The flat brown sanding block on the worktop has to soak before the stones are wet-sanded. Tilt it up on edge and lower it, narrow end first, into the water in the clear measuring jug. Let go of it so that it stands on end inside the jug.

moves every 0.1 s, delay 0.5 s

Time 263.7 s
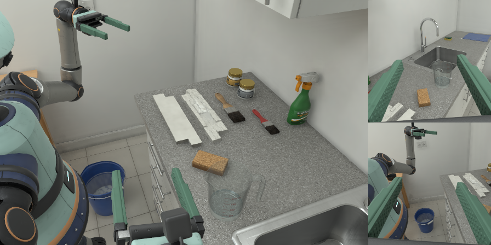C538 R489584328473509596595521524080e467639260 L455580461582507443443495418080e397647487

hold
L504503504504498499500
L511508510509496498500
L518515516517494496500
L524520521524493495500
L525522522529493495500
L525523521532495496500
L523522518533497497500
L522520516533499497500
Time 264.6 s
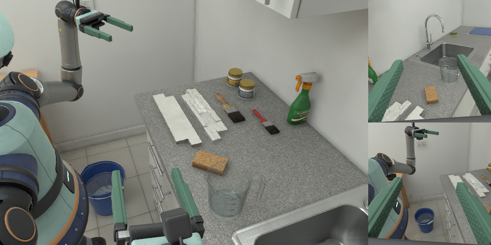C538 R489584328473509596595521524080e467639260 L458582464584510447446504416080e397647487

L521519513532501498500
L522519510533503498500e502494503
L522518507533505499500e503494503
L521517504532507500500e503493503
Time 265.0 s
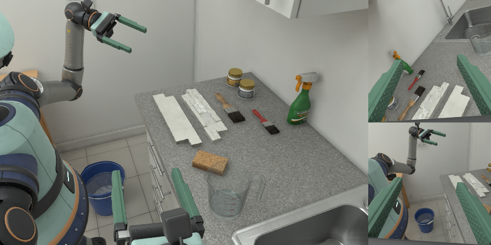C538 R489584328473509596595521524080e467639260 L469592473589524462455544423080e396647487

L521519501532508500500
L522520498531510500500
L523520496531511500500
L523521494531513500500
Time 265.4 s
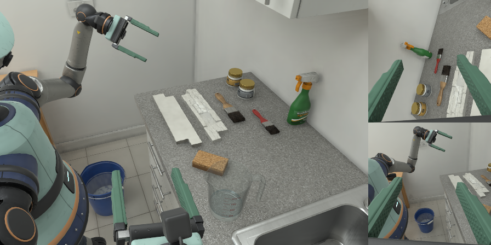C538 R489584328473509596595521524080e467639260 L478600478590537475456577454080e395644489

L523523490529514501500
L523525487528516501500e514501497
L523526484528517501500
L522528481527518501500
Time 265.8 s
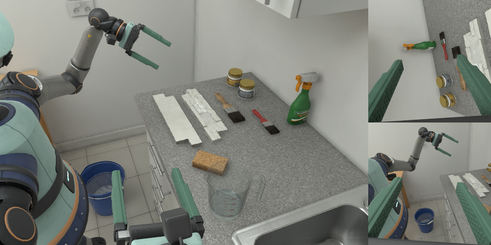C538 R489584328473509596595521524080e467639261 L487607478587546482453588494080e397641490

L521530478526519500500
L519532476525520500500
L518535472524522501500
L516537470523523501500
